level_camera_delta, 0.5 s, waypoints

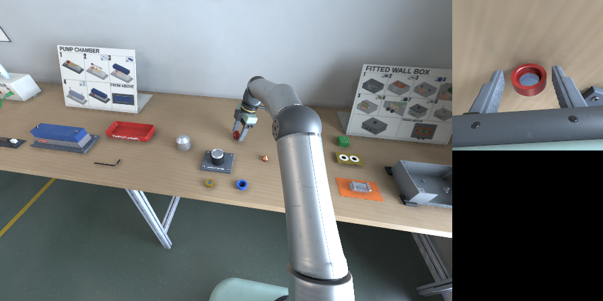R 53 566 657, -29 95 -9, 33 1 -95, 57. Base. Head 10 46. Camera 594, 0 72 70, 100 0 0

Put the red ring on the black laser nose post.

R506507502480500557500 B500500500
